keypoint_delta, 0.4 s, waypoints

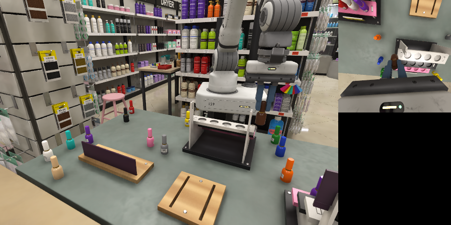R 260 182 486, 0 100 0, -96 0 29, 14. Base. Camera 366, -1 38 93, 100 1 0

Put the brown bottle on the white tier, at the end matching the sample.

R461497516485500515511500486 B500500500
